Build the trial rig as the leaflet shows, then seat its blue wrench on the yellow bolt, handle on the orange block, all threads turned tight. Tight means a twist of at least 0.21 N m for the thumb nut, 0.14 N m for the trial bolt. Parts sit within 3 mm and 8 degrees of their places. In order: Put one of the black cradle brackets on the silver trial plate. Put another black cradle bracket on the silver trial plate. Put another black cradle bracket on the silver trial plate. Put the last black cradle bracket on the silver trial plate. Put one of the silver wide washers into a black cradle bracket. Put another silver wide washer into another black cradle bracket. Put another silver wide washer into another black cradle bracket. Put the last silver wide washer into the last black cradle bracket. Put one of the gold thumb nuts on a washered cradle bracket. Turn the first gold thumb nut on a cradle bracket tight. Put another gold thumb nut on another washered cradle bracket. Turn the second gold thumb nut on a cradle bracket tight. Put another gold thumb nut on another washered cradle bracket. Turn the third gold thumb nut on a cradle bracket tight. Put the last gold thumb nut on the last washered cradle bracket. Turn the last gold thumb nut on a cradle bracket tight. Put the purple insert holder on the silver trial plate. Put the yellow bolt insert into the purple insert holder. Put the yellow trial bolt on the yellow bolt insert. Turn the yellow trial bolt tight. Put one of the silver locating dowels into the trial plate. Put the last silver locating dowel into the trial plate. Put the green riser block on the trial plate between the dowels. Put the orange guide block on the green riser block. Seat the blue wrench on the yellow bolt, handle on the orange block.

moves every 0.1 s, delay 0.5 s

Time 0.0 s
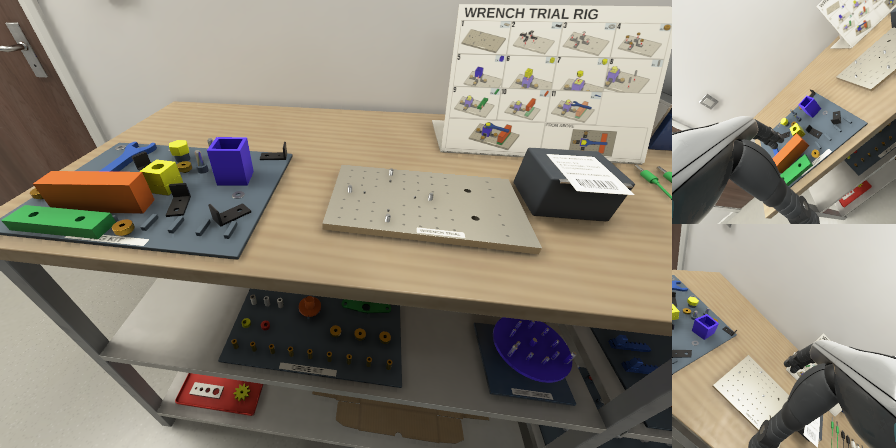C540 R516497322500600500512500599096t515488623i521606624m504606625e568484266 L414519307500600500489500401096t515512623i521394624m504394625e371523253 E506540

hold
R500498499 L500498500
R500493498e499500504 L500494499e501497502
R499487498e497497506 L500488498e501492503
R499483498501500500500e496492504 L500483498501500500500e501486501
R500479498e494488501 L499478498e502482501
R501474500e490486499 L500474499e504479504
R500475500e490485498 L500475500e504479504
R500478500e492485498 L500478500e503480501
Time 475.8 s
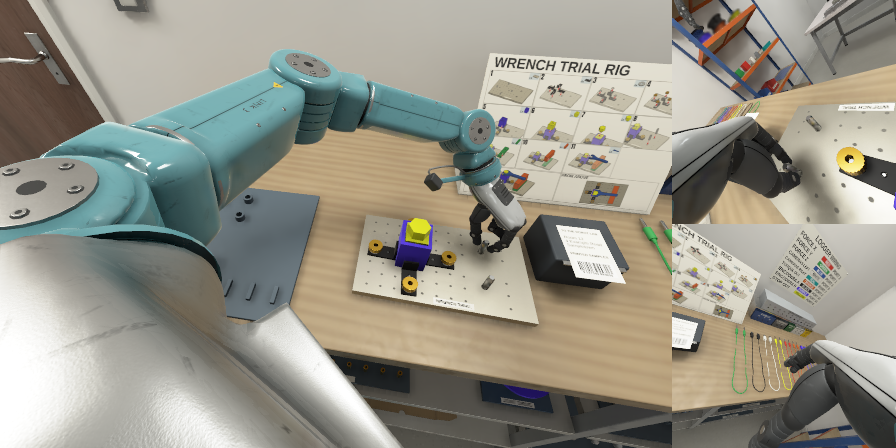C550 R638544255500600501577500564096t515488623i521606624m504606625e603501167 L573619339505600497425505566007t515469624i516438626m507455563e489550346 E550550

Lm500500502
L500499500m500500502
Lm500500502
L500499500
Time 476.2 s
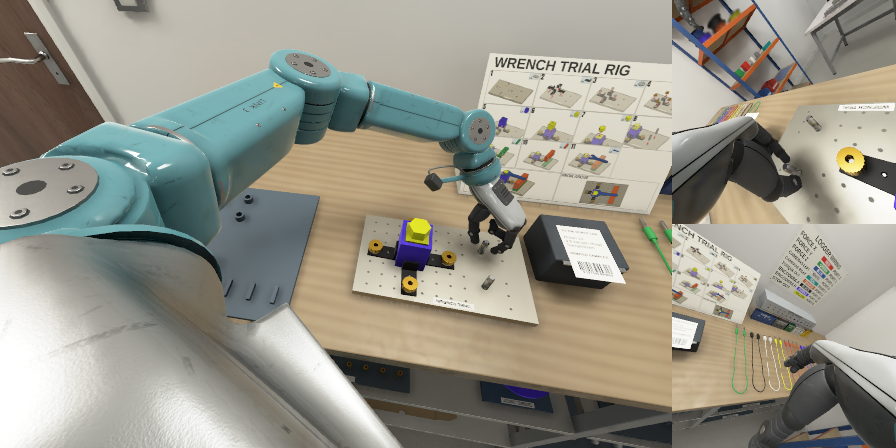C550 R638544255500600501577500564096t515488623i521606624m504606625e603501167 L573619339505600497425505566012t515472624i515434626m506456570e489550346 E550550

L500497500
L500494500
L500490500
L500485500
L500483500
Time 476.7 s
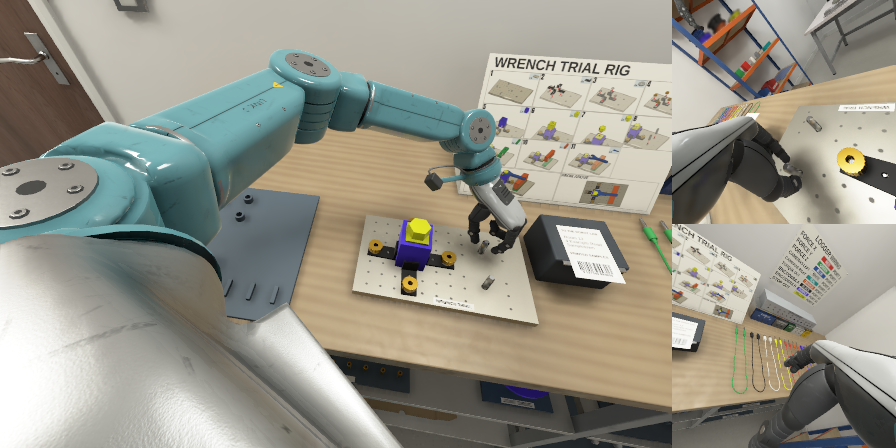C550 R638544255500600501577500564096t515488623i521606624m504606625e603501167 L573619338505600497425505566012t515472624i515434626m506456573e489550346 E550550

L500484499
L500488500
hold
hold
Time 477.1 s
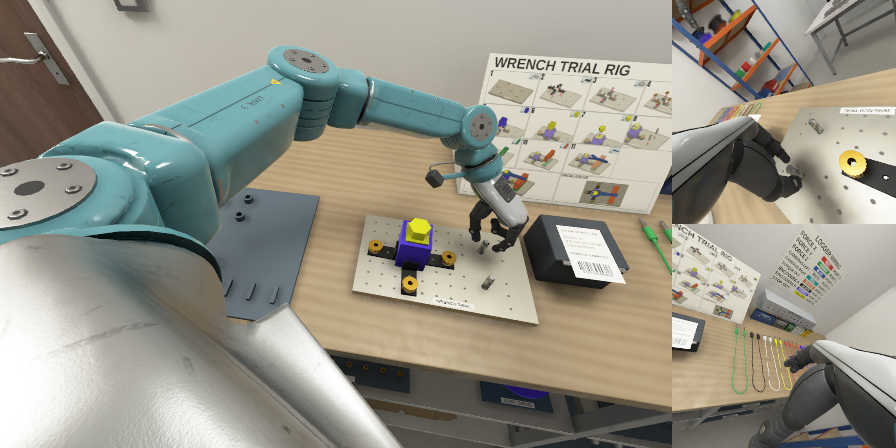C550 R638544255500600501577500564096t515488623i521606624m504606625e603501167 L573616338505600497425505566012t515472624i515434626m506456574e488547347 E550550

hold
Lt500502500i500498500m500500501
Lt500510502i500488502m500499511
Lt500523502i504475502m499487534
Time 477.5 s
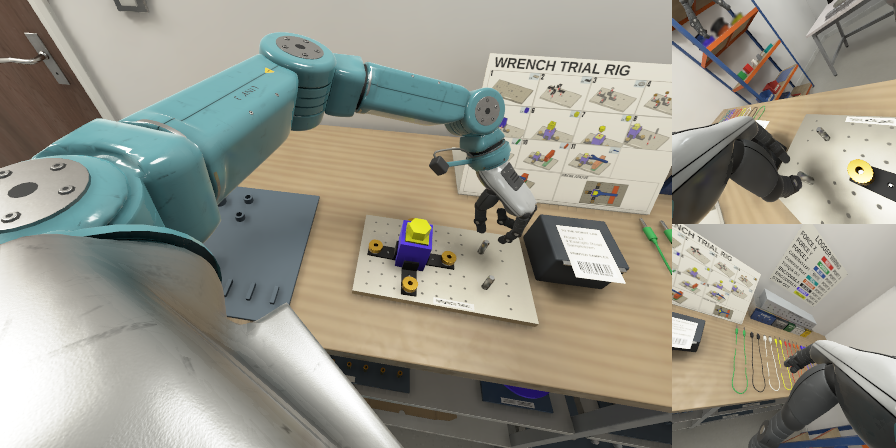C550 R638544255500600501577500564096t515488623i521606624m504606625e603501167 L573610338505600497425505566012t515472624i515434626m506456574e487545347 E550550

Lt500533500i507467499m499458547
Lt500530497i507474497m499447538
Li506485497m502451517
hold
Lm501488499
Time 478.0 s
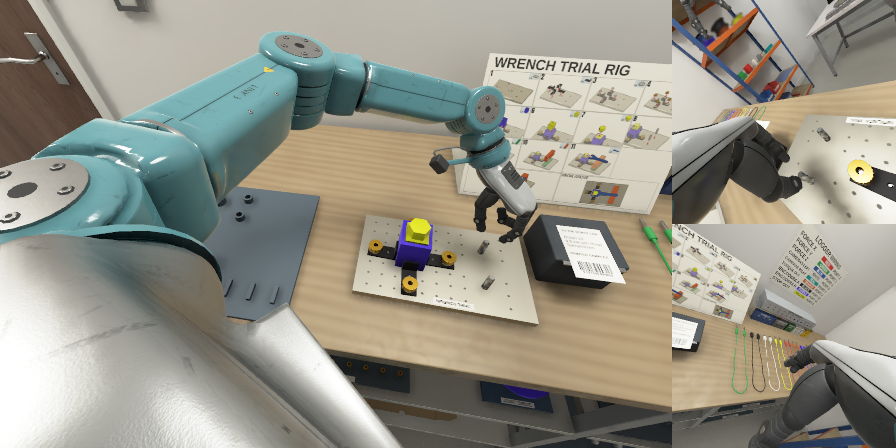C550 R638544255500600501577500564096t515488623i521606624m504606625e603501167 L573610338505600497425505566022t515478625i515426627m506457581e487545347 E550550

hold
L500493500t500495501i500508501m500506500
L500482500t500489501i500514501m500512500e498487502
L496470500t500487501i500514501m500512500e493480504
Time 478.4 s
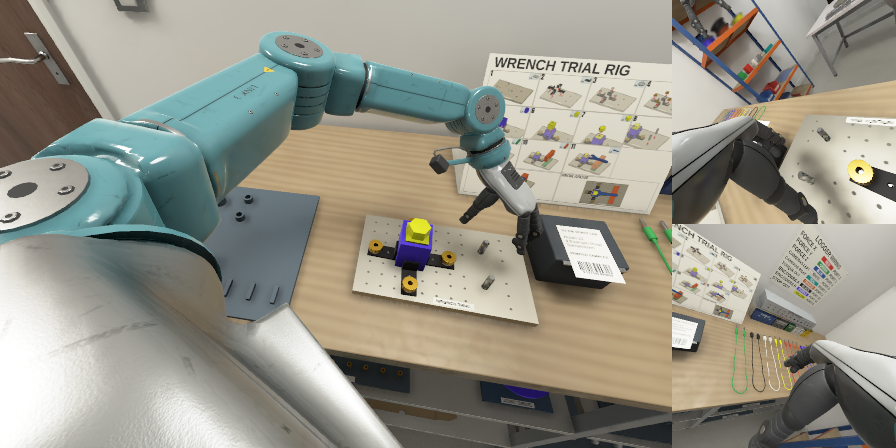C550 R638544255500600501577500564096t515488623i521606624m504606625e603501167 L573610338505600497425505566096t515510624i523396625m506401626e487545347 E550550

L489461500500501500500t500487500i500512500m500512500e485477505
L477465500500503500500t500488500i500512500m500512500
L462480499500504500500t500488500m500512500
L452494499499505501500t500495500i500501500m500502500
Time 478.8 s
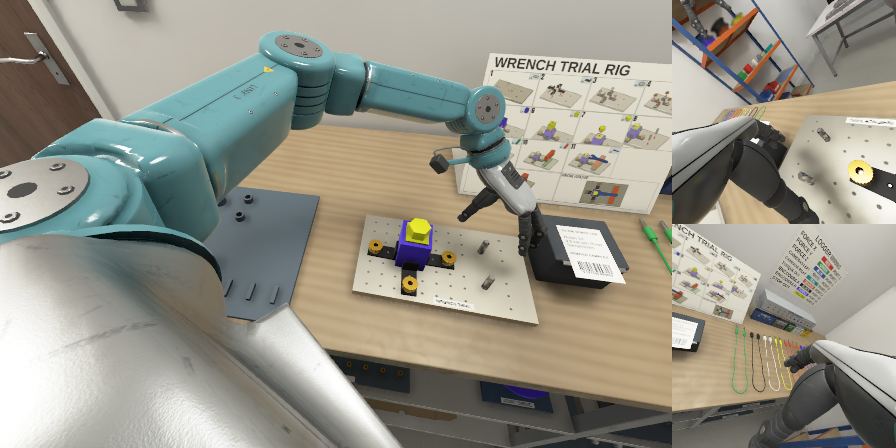C550 R638544255500600501577500564096t515488623i521606624m504606625e603501167 L573608338505600497425505566095t515509624i524400625m506398625e487543348 E550550

L449498499499506501500t500499500i500501500m500501500
L449500499500506501500t500501500m500501500e454498502
L449500498500506500500t500494500i500505500m500505500e454498499
L449500498499506500500t500498500i500502500m500502500
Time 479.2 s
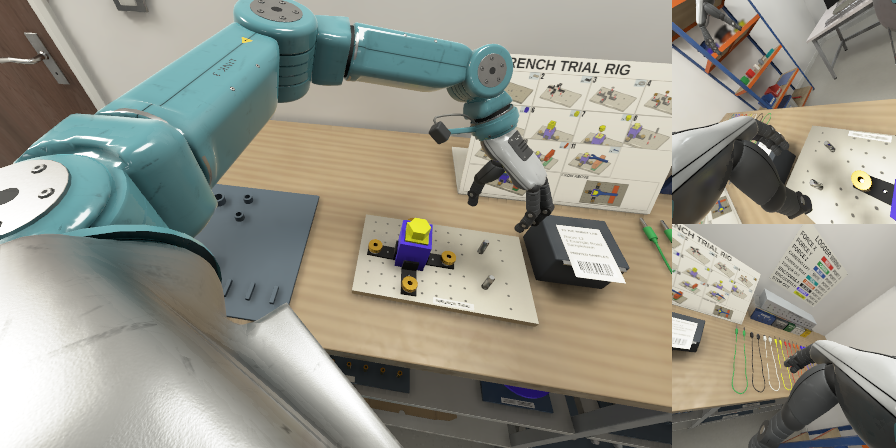C550 R638544255500600501577500564096t515488623i521606624m504606625e603501168 L566594338505600498427505568062t515493624i524417626m506414625e476535351 E550550

L449501499499506501500t500496500i500502500m500502500
L449501499500506501500t500501500i500499500m501500500
L449500499500506501500m501500500
L448500499500506501500t500501500m500499500
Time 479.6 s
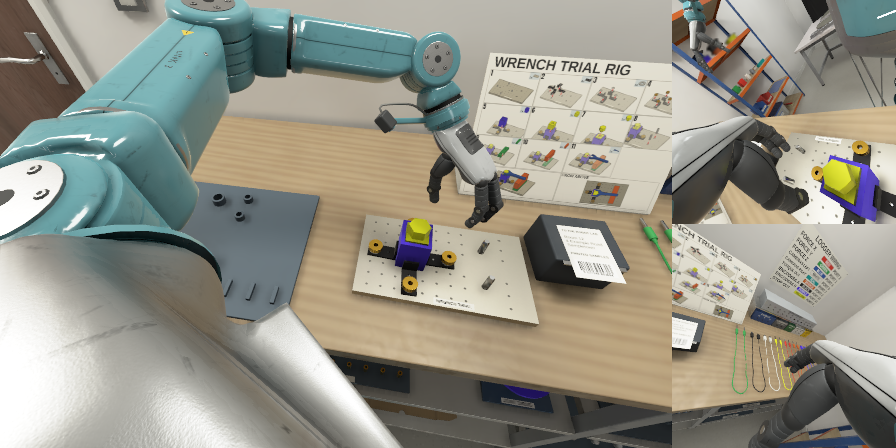C550 R638544255500600501577500564096t515488623i521606624m504606625e603501167 L545593338504600497432505573056t515490624i524419626m506418625e456535352 E550550

L448501498499506501500m499500500
L448501498499506501500
L449500499500506501500
L449500499500506501500
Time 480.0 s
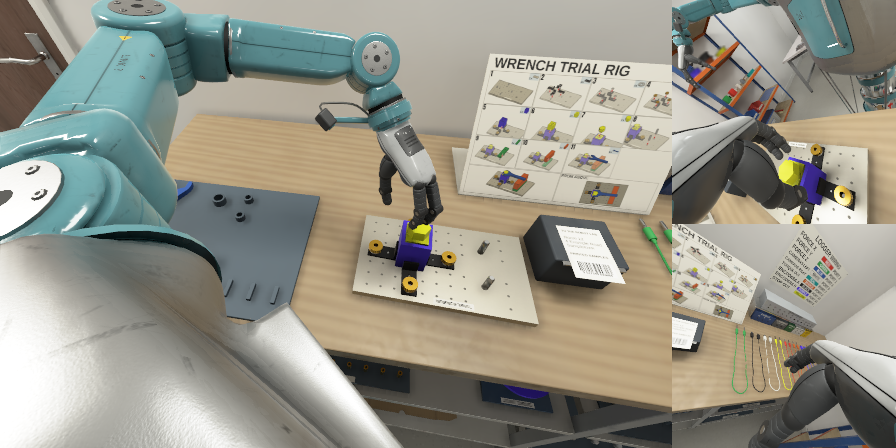C550 R638544255500600501577500564096t515488623i521606624m504606625e603501167 L523593337504600497439505579051t515486625i524420626m507420625e437537348 E550550

L449501499500506501500e467507473
L449501499500506501500e469509472
L451500499499506501500e473508473
L458499499499505501500e479505477
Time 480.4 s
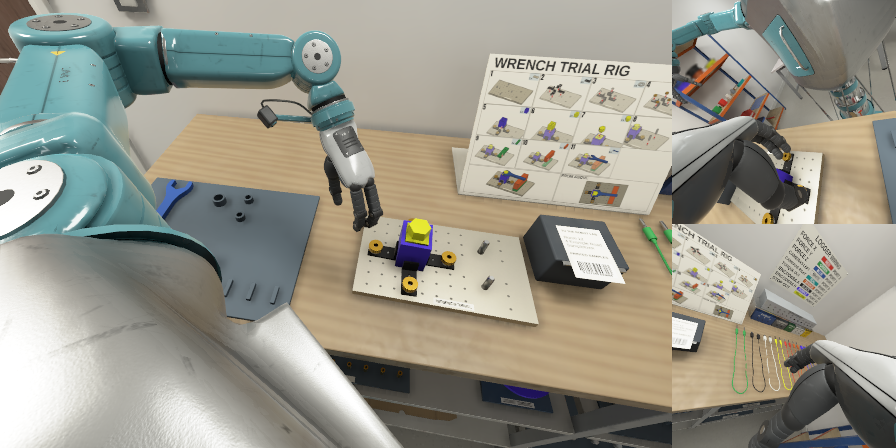C550 R638544255500600501577500564096t515488623i521606624m504606625e603501167 L501593336504600496446505584052t515487624i524420626m506420625e420539339 E550550

L468500500500504501500e485503483
L480500500500503501500e492502491
Le497501497
hold
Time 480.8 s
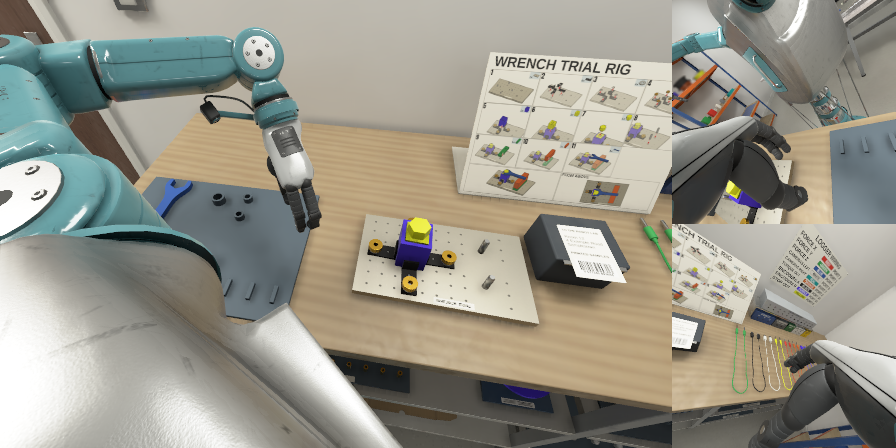C550 R638543255500600501577500564096t515488623i521606624m504606625e603501167 L479592335503600497453504588052t515487624i524420626m506420625e406541327 E550550

hold
hold
hold
Re500499500 Le500493501
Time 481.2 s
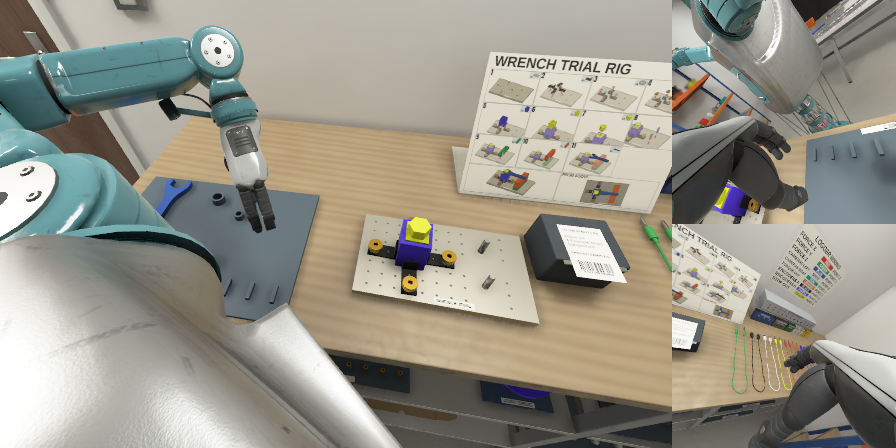C550 R638543255500600501577500564096t515488623i521606624m504606625e603501167 L468592335503600496457505590052t515487624i524420626m506420625e402542322 E550550

Le500487500
Le501487501
Le501488501
Le501488501
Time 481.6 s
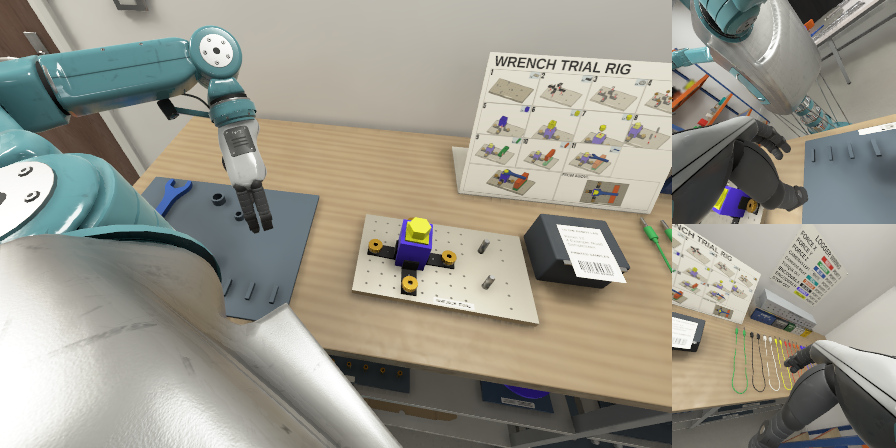C550 R638543255500600501577500564096t515488623i521606624m504606625e603501167 L468592335502600496457505590052t515487624i524420626m506420625e402542322 E550550

Le500488500
hold
hold
hold
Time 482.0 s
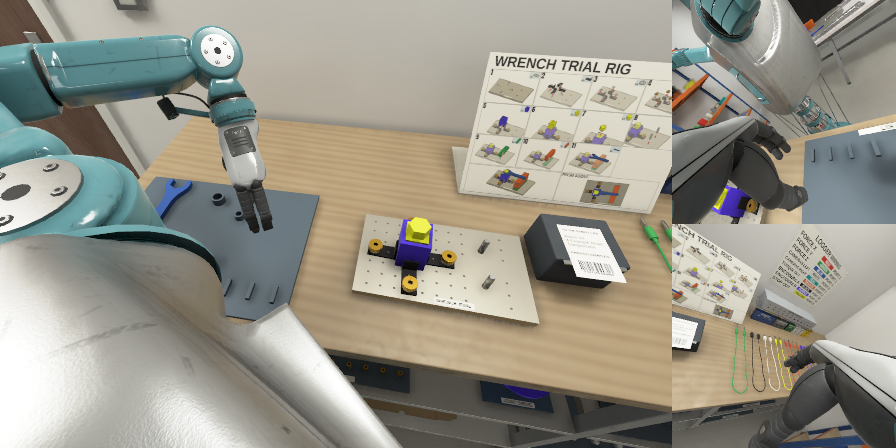C550 R638543255500600501577500564096t515488623i521606624m504606625e603501167 L468592335502600496457504590052t515487624i524420626m506420625e402537323 E550550

hold
L487500500500503500500
L472501500500507500500
L457501499500512500500
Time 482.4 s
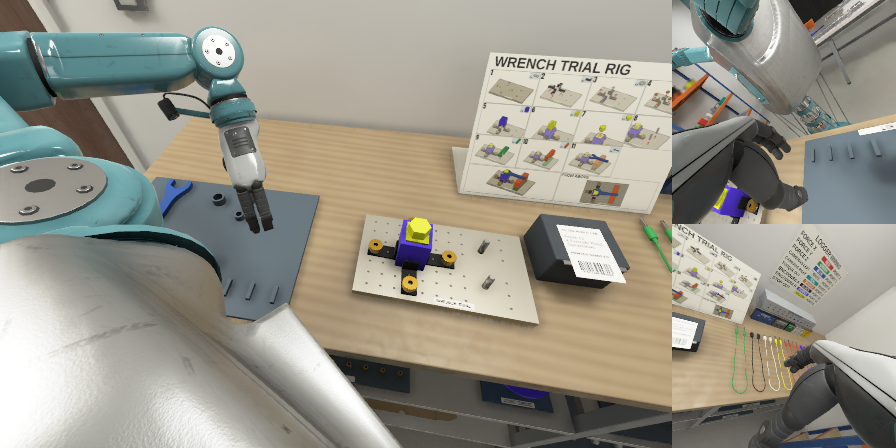C550 R638544255500600501577500564096t515488623i521606624m504606625e603501167 L468592335502600496457505590052t515487624i524420626m506420625e402534323 E550550

L445500498500515501500
L437500498500517501500
L434500498500518501500e487483472
L433500497500518501500e493472476
L435502498500518501500e495473478
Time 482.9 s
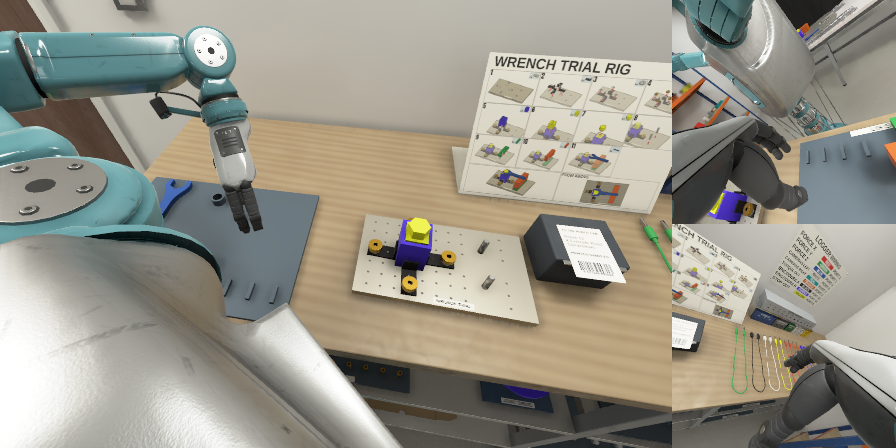C550 R638544255500600501577500564096t515488623i521606624m504606625e603501167 L460593335502600496464505593052t515487624i524420626m506420625e399533318 E550550

L451516499500514501500
L470531499500509501500
L486533500
L495525501
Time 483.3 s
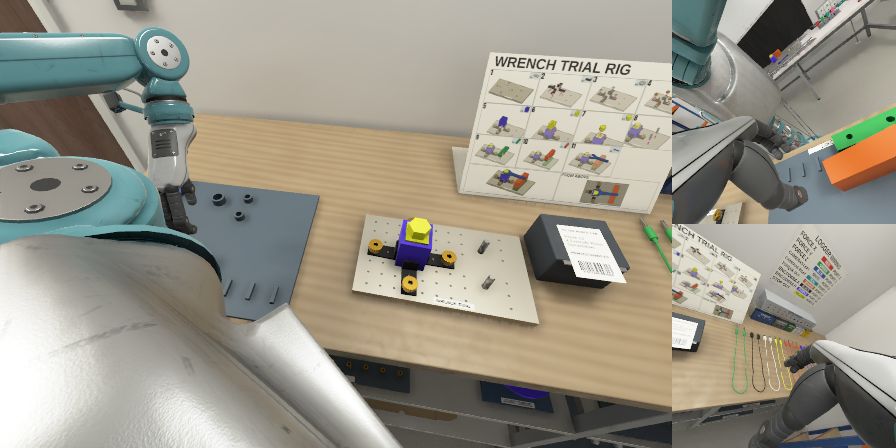C550 R638544255500600501577500564096t515488623i521606624m504606625e603501167 L433593334501600496488504599052t515487624i524420626m506420625e394525306 E550550

L500513500
hold
L500500500
hold
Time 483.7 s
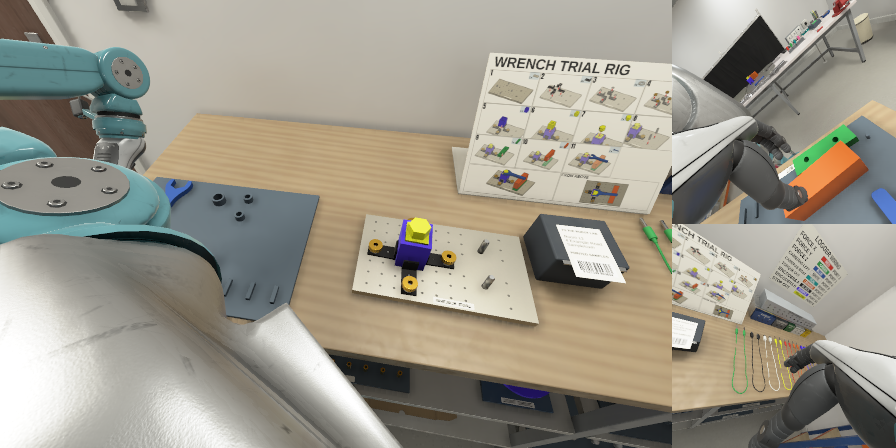C550 R638544255500600501577500564096t515488623i521606624m504606625e603501167 L415601334500600496505504600052t515487624i524420626m506420625e393524305 E550550

hold
L501506499
L501513499
L501516500
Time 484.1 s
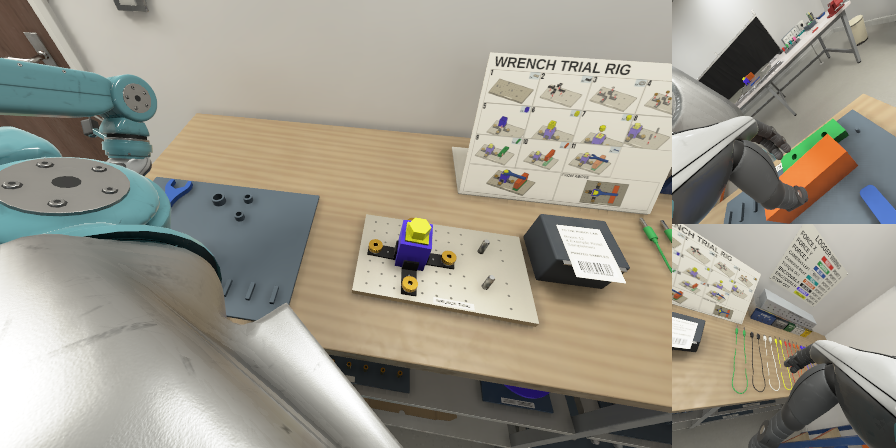C550 R638544255500600501577500564096t515488623i521606624m504606625e603501167 L415606334500600496505504600052t515487624i524420626m506420625e394525306 E550550

L500516500
L500514499
L500511500
L500506500
L500503500
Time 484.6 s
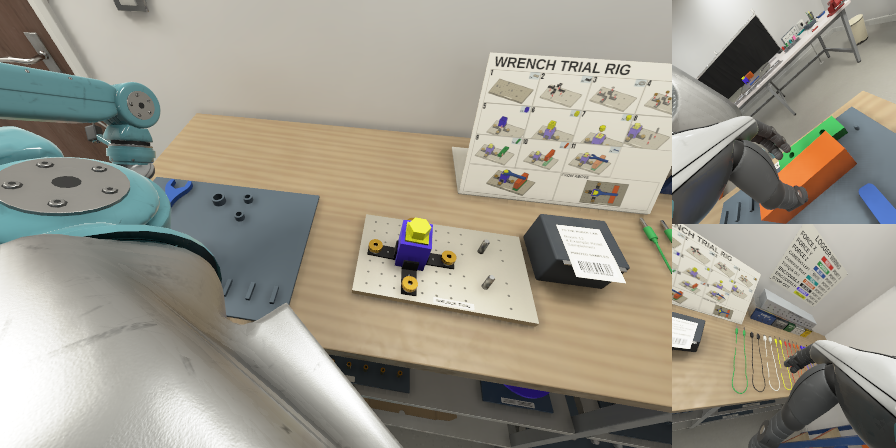C550 R638544255500600501577500564096t515488623i521606624m504606625e603501167 L415611334499600496505504600052t515487624i524420626m506420625e394526308 E550550

hold
hold
hold
Lt500494500i500506500m500506500
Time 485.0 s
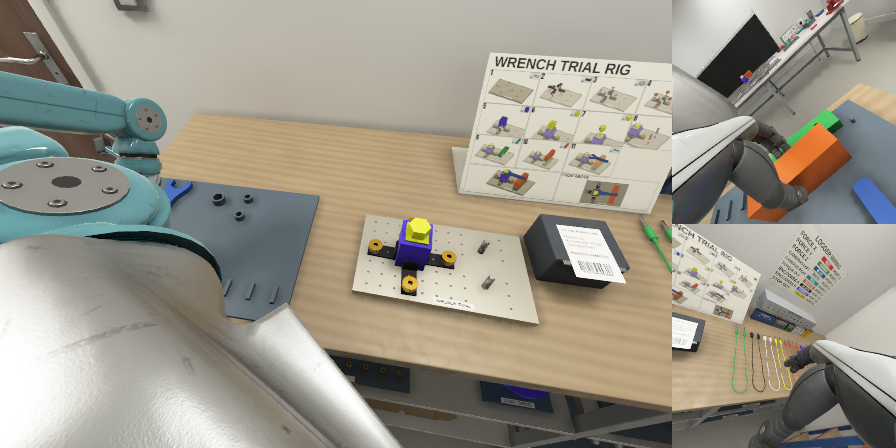C550 R638544255500600501577500564096t515488623i521606624m504606625e603501167 L415615334499600496505504600052t515487624i524420626m506420625e395527310 E550550

Lt500489500i500511500m500511500
Lt500499500i500502500m500502500
Lt500491499i499504499m500504499
Lt501480495i499509498m500509497
Lt503468490i498516496m500516495
Lt503469490i498516496m500515495
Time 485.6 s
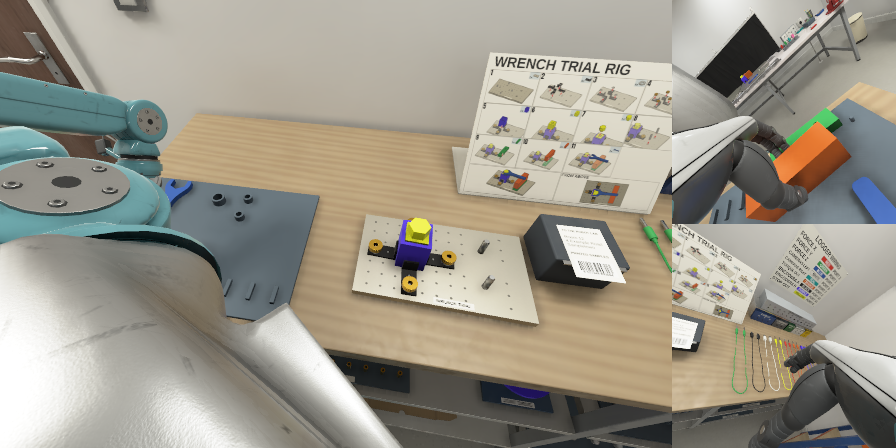C550 R638544255500600501577500564096t515488623i521606624m504606625e603501167 L415616334499600496505504600046t515484625i524423626m506423625e395527310 E550550

L500499500500501500500i498517496m499516495
hold
hold
Lt503470490i499515496m500514495
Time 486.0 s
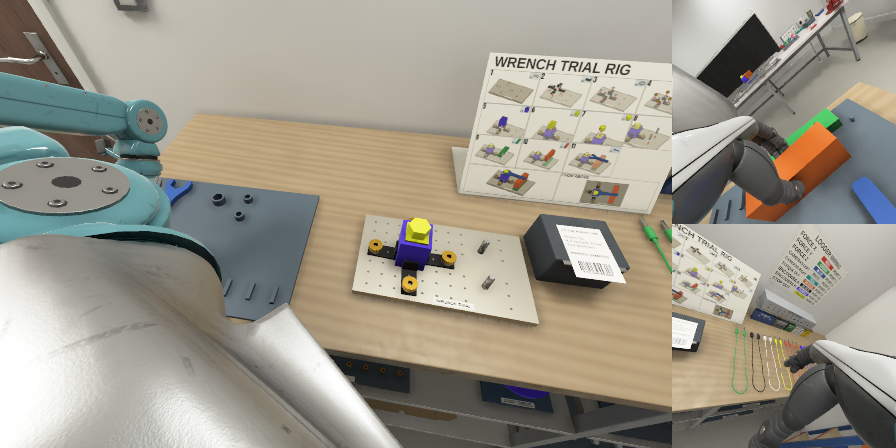C550 R638544255500600501577500564096t515488623i521606624m504606625e603501167 L415616334499600496505504600035t515477624i524427625m506427625e395527310 E550550

Lt502472491m500513495
Lt502474492i499513497m500512496
L502498501t502475493
L506495502500501500500t502476493i499512497m500511496
L512494505500503500500t502477493
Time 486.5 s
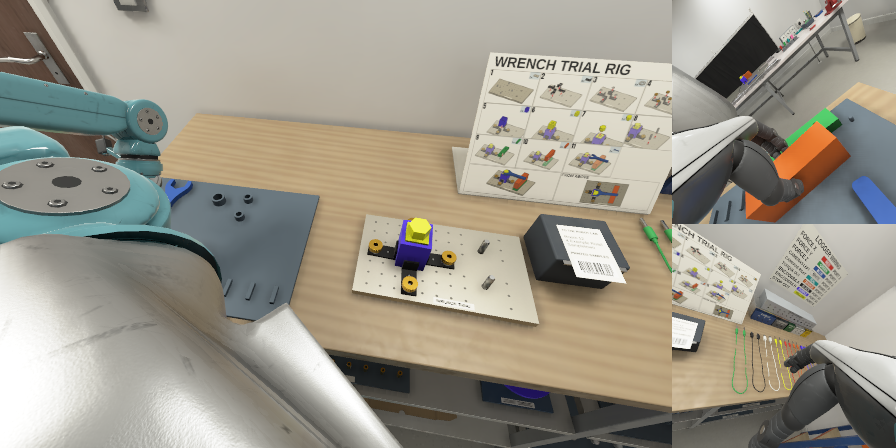C550 R638544255500600501577500564096t515488623i521606624m504606625e603501167 L415615334499600496506504600034t515477624i523428625m506429625e395527310 E550550

L518497507500505500500m500511497
L520499508500506500500t502477494
L520500508500505500500t502476493
L515502506500504500500m499512496
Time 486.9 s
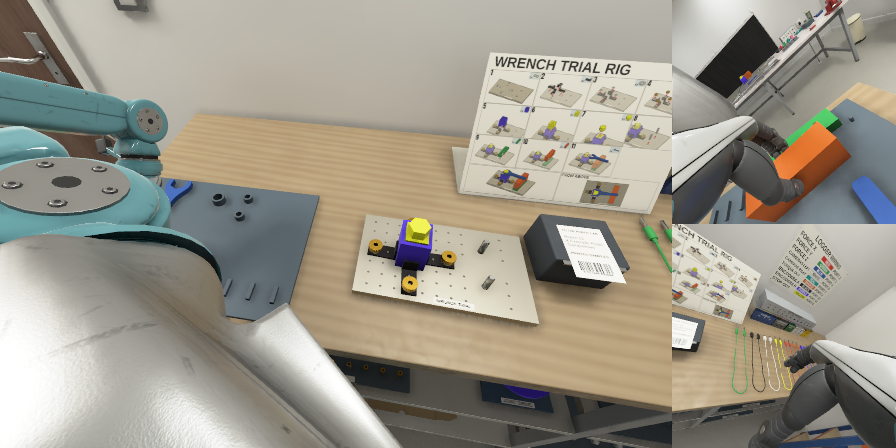C550 R638544255500600501577500564096t515488623i521606624m504606625e603501167 L415615334499600496506504600034t515478624i524428625m506428625e395527311 E550550

L508505503
L502505501
L500503500
hold
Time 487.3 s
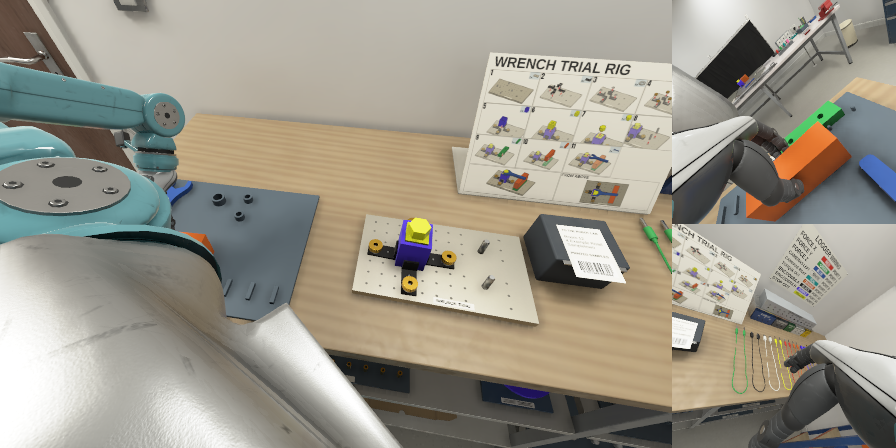C550 R638544255500600501577500564096t515488623i521606624m504606625e603501167 L423614337499600496513504599034t515478624i524429625m506428625e398529316 E550550

hold
Lt501487497i499506499m500506498
Lt500499500i500500501m500501500
Lt500501500i500499500m500499500
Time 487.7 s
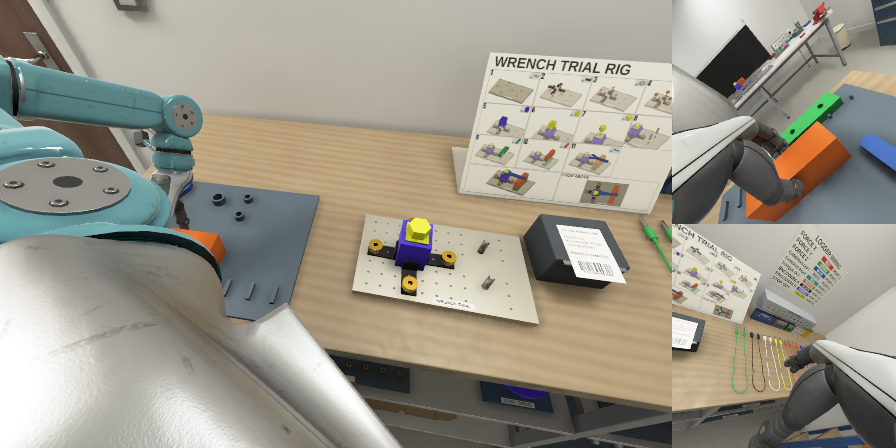C550 R638544255500600501577500564096t515488623i521606624m504606625e603501167 L426616338499600496516504599034t515478624i524428625m506428625e399530318 E550550

Lt500501500i500498500m500498500
Lt500501500m500498500
Lt500502500i500497500m500497500
Lt500507500i500494500m500494500
Lt500506500i500495500m500495500
Lt500504500
Lt500501500
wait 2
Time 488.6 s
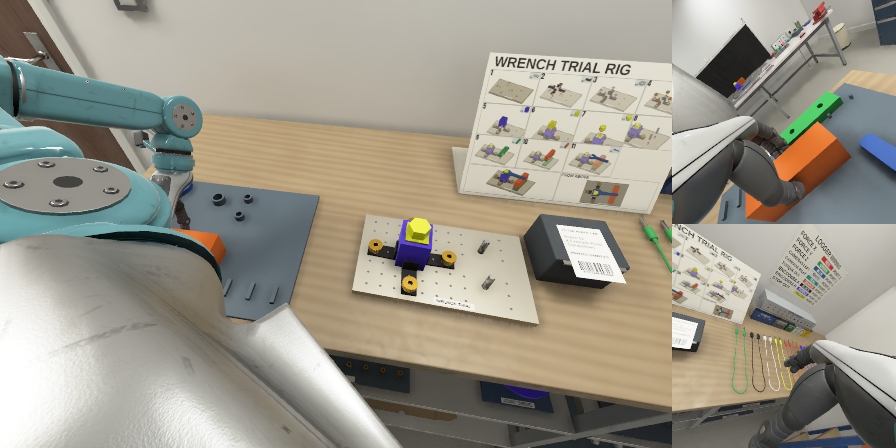C550 R638544255500600501577500564096t515488623i521606624m504606625e603501167 L426616338499600496516504599041t515481624i524425625m506425625e399530318 E550550

L500499501
Lt500499500
L500499500
hold
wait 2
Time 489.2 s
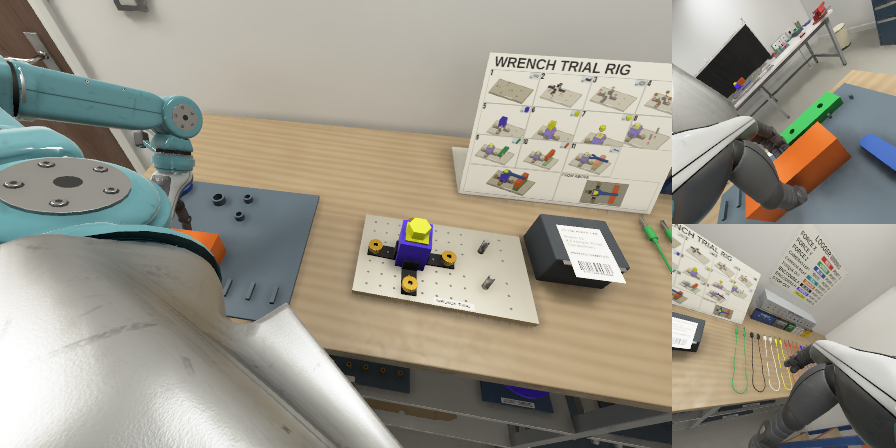C550 R638544255500600501577500564096t515488623i521606624m504606625e603501167 L426615338499600496516504599051t515486624i524421625m506421625e399530318 E550550

L500489500
L498478498e493497488
L489475490
L477478480
L465486469
L459497464
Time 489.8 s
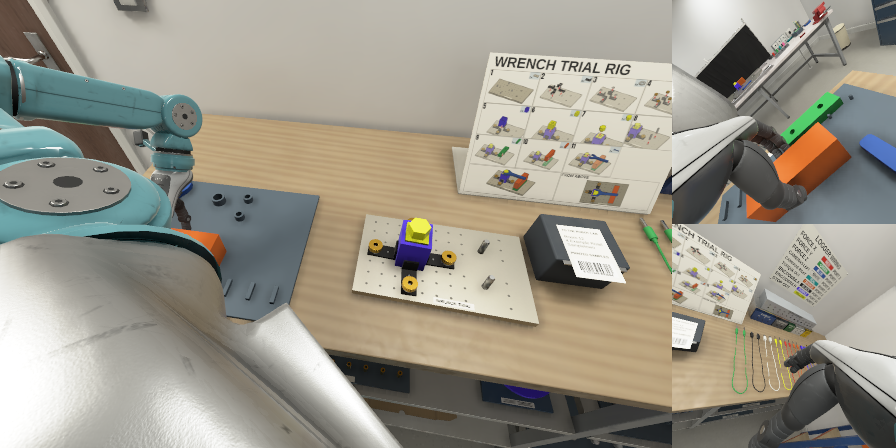C550 R638544255500600501577500564096t515488623i521606624m504606625e603501167 L426613338499600496516504599050t515486624i524421625m506421625e399529317 E550550

L466512469e491493469
L477524479
L488526491
L496520498
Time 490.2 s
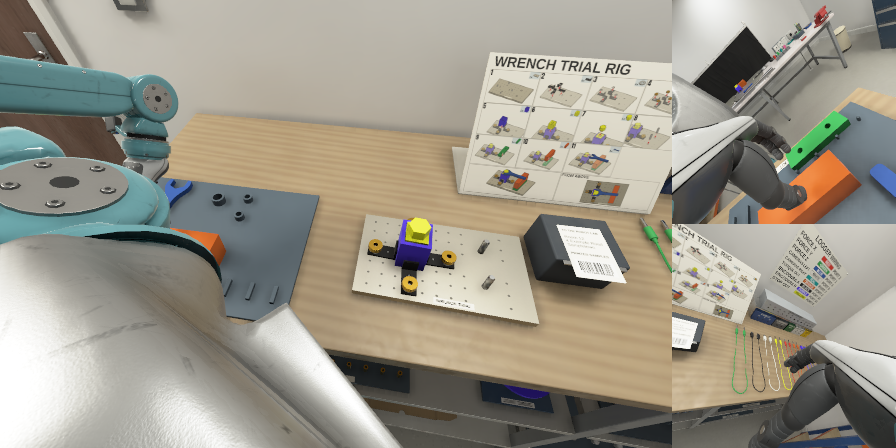C550 R638544255500600501577500564096t515488623i521606624m504606625e603501167 L417605330499600497516504599050t515486624i524421625m506421625e393524304 E550550

L500511500500501500500
hold
hold
hold
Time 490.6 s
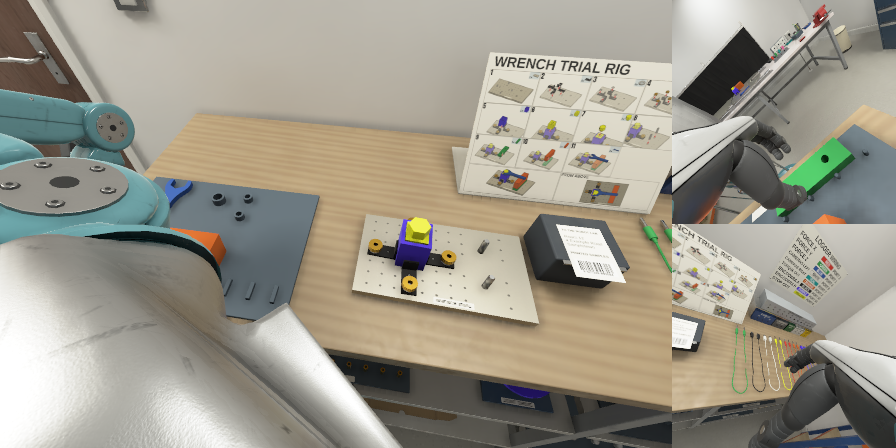C550 R638543255500600501577500564096t515488623i521606624m504606625e603501167 L406612321499600496516504599050t515486624i524421625m506421625e391523297 E550550

L500508499
L500516498
L501518498500499500500
L501515499
L500509500500500500500
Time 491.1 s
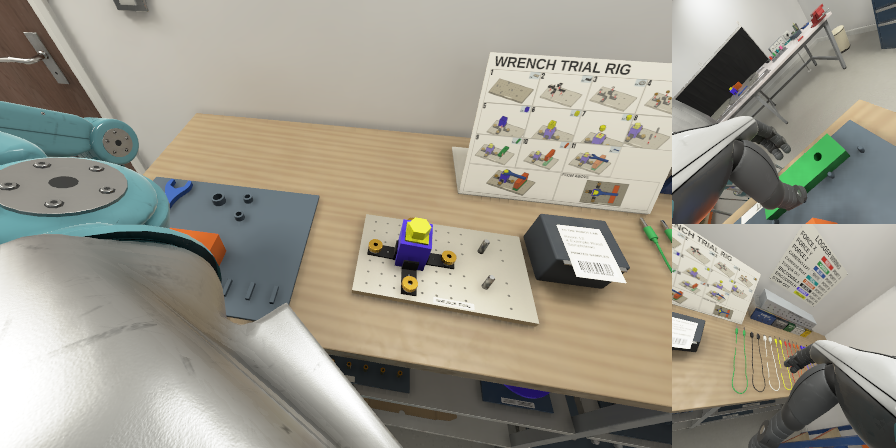C550 R638543255500600501577500564096t515488623i521606624m504606625e603501167 L406615321499600496517504599050t515486624i524421625m506421625e391524298 E550550

hold
hold
hold
Lt500494500i500506500m500506500
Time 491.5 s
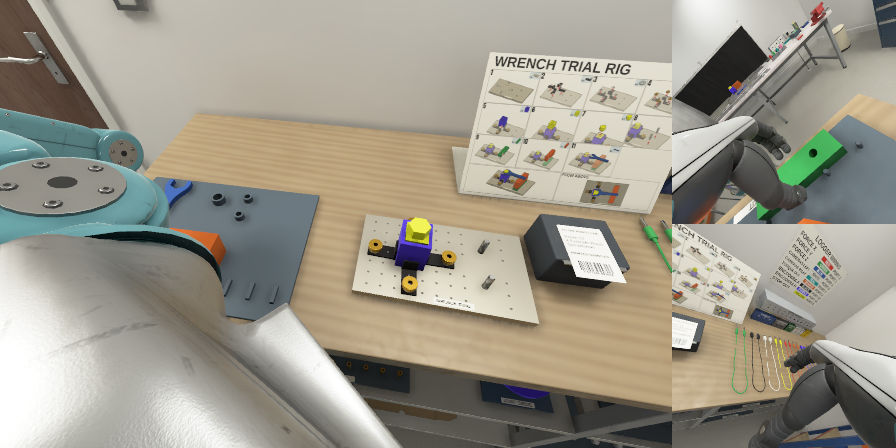C550 R638543255500600501577500564096t515488623i521606624m504606625e603501167 L406621320499600496516504599050t515486624i524421625m506421625e391526301 E550550

Lt500489500i500511500m500511500
Lt500496500i500502500m500502500
Lt501486497i499506498m500506498
Lt502475493i499511497m500510496
Lt503469490i498516496m500515495
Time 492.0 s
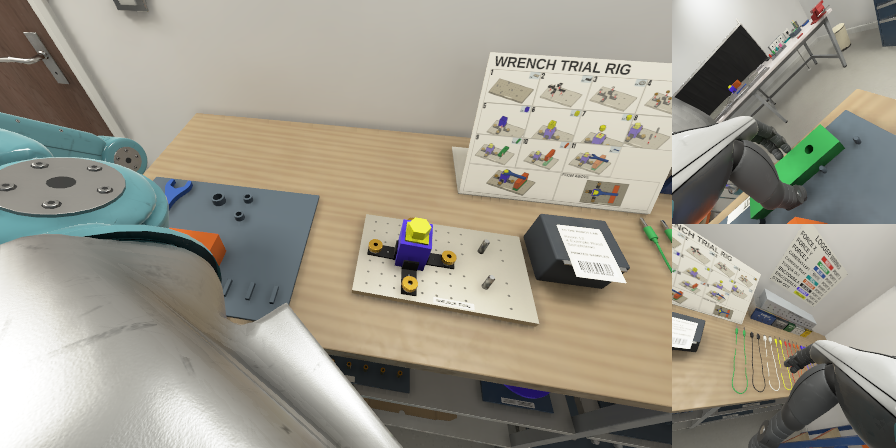C550 R638543255500600501577500564096t515488623i521606624m504606625e603501167 L406623320499600496516504599048t515485624i524422625m506422625e391527302 E550550

Lt503471491
Lt503470490i498517496m499516495
hold
hold
